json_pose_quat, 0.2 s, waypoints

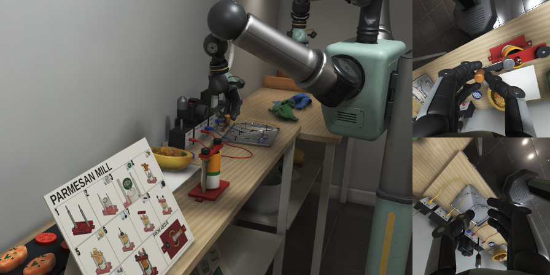R 456 -499 320, 0 0 -100, -90 44 0, 24, tips 0 -22 144, 23 20 146, 0 20 146, -23 19 146. L 427 165 235, -15 -16 -98, 33 92 -20, 15, tips 0 14 145, 23 -8 144, 0 -18 148, -23 -6 144. Base. Camera -343 1678 697, 46 -83 -30, -87 -50 5
{"right": {"position": [0.456, -0.499, 0.320], "rotation": [0.003, -0.529, 0.849, 0.001], "gripper": 0.024, "thumb": [0.000, -0.022, 0.144], "index": [0.023, 0.020, 0.146], "middle": [0.000, 0.020, 0.146], "ring": [-0.023, 0.019, 0.146]}, "left": {"position": [0.427, 0.165, 0.235], "rotation": [0.059, -0.173, -0.979, 0.091], "gripper": 0.015, "thumb": [0.000, 0.014, 0.145], "index": [0.023, -0.008, 0.144], "middle": [0.000, -0.018, 0.148], "ring": [-0.023, -0.006, 0.144]}, "base": [0.000, 0.000, 0.000]}

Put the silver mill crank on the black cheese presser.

{"right": {"thumb": [0.000, -0.021, 0.144], "index": [0.023, 0.019, 0.146], "middle": [0.000, 0.020, 0.147]}, "left": {"rotation": [0.058, -0.173, -0.979, 0.089], "gripper": 0.000, "thumb": [0.000, 0.008, 0.142], "index": [0.023, -0.009, 0.145], "middle": [0.000, -0.005, 0.143], "ring": [-0.023, -0.007, 0.145]}}
